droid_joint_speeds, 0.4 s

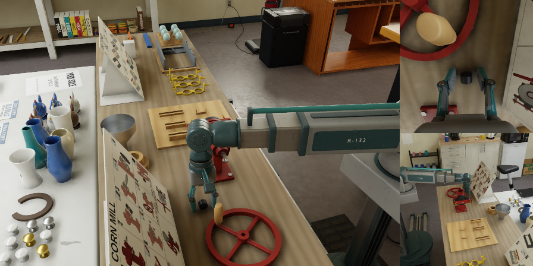R joints 23 88 58 57 9 -90 -105, 585 -183 9, 3 17 -99, 99 -14 0, 46. Torso joints 596. Base. Camera 860 478 771, -30 -76 -58, -93 38 -1

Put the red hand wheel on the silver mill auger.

[0.00, 0.13, -0.002, -0.002, -0.02, -0.12, 0.08, 0.52, 0.000, 0.000, 0.000, 0.000]
